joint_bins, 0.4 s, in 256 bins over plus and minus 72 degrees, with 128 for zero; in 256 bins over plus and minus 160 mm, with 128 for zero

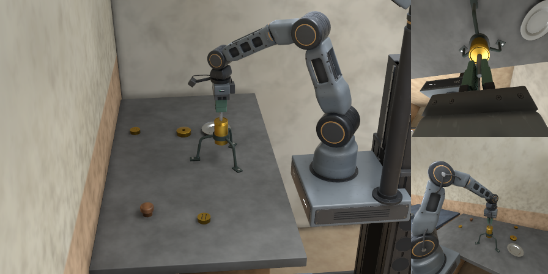R joints 34 14 106 0 59 -34, 412 -234 211, 1 0 -100, 0 -100 0, 11. Torso joints 528. Base. Camera 558 1493 1069, -4 -87 -49, -100 7 -3

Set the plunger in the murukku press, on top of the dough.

128 129 129 128 126 128 1 128 128 128 128
